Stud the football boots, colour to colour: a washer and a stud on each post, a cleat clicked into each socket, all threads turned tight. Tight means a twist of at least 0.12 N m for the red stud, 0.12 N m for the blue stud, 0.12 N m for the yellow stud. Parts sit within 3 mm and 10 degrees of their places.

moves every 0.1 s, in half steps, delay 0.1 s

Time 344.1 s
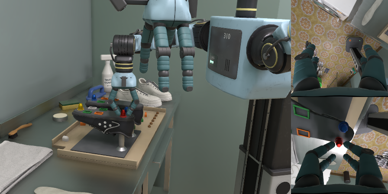C517 R484584489503600492597500526019t518482631i519518631m481518631r481482631e495534569 L508526372500600500477500597112t519566631i519434631m481434631r481566631e584480377

R516498513498370501500
R516500516500370500500
R513500515500392500500
R508500512500432500500
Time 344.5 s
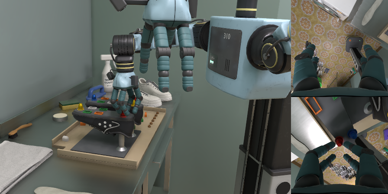C517 R487584491508600495554500584019t518482631i519518631m481518631r481482631e495533569 L508526372500600500477500597112t519566631i519434631m481434631r481566631e584480377

hold
hold
hold
hold
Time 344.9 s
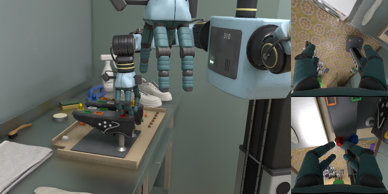C517 R487584492508600497535500594019t518482631i519518631m481518631r481482631e495533569 L508526372500600500477500597112t519566631i519434631m481434631r481566631e584480377

R501498502t500504500i500495500m500496500r500504500
R498498501500498500500
Ri500495500m500496500r500504500
Ri500499499m500498500r500502500
R501502502t500504498i500491496m500493497r500507497
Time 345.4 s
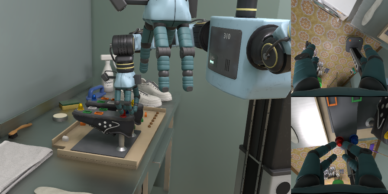C517 R487583492509600497534500594012t518486631i519514632m481514631r481486631e495533569 L508526372500600500477500597112t519566631i519434631m481434631r481566631e584480377

R500504500500508500500
R498504497500544500500t500504499i500491497m500494498r500506498
R494502492500582500500
R489502488500612500500e501504502
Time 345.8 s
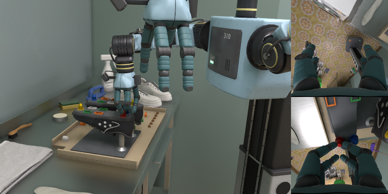C517 R486584491508600496546500589009t518488630i519513630m481508628r481492628e495534569 L508526372500600500477500597112t519566631i519434631m481434631r481566631e584479377

R487502487500626500500
R484502491498630501500
R482502495498632501500
R482502498498632501500e501502502
